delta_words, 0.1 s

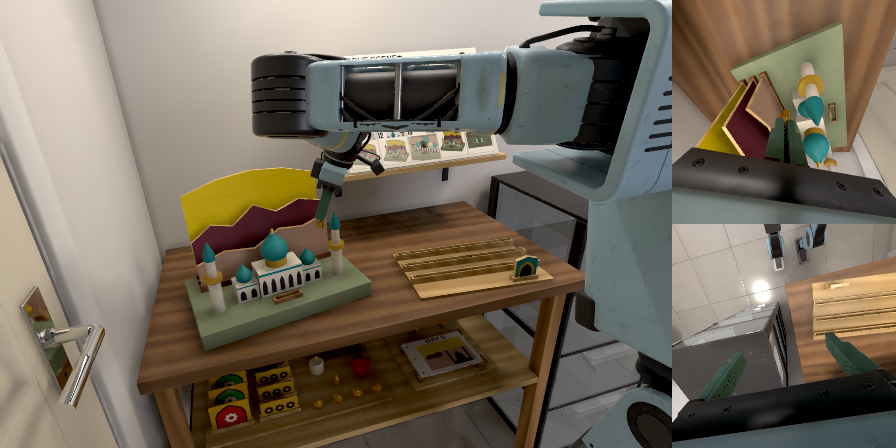R 543 234 865, 0 100 0, -96 0 -28, 110. L -50 341 814, -34 94 4, -13 -1 -99, 3. Base. Camera 513, -2 41 91, 100 5 0

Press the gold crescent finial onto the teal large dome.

R right 0 L left 27 up 17 near 20 ccw 10 close 3 B500500500
